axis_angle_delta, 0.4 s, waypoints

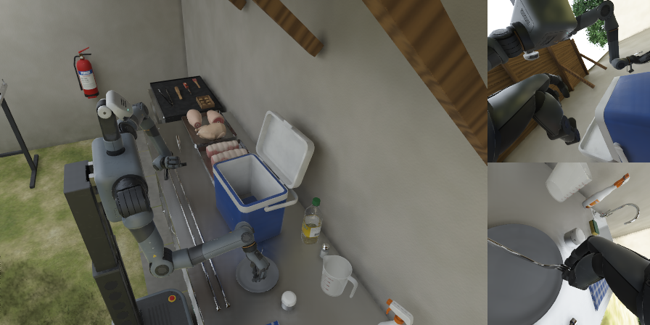R 495 -376 78, -27 -13 -95, 61 -79 -6, 0, tips 17 40 122, 24 53 124, 6 51 124, -13 46 120. L 357 302 247, 86 -49 17, 48 61 -63, 27, tips 17 -16 108, 27 -76 109, 6 -44 75, -13 -40 67. Camera 101 -1167 1363, 30 74 -60, 93 -37 1

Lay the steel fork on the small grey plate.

right position: 0.1 -0.4 -3.6; rotation: 0.66 0.40 -0.64 0.1; thumb: 0.6 3.2 -1.7; index: -0.2 -2.2 -1.2; middle: 0.0 -1.7 -1.1; ring: 0.0 -0.2 -0.1
left position: 0.0 0.0 0.0; thumb: 0.0 0.0 0.0; index: 0.0 -0.1 0.0; middle: 0.0 0.0 0.0; ring: 0.0 0.0 0.0
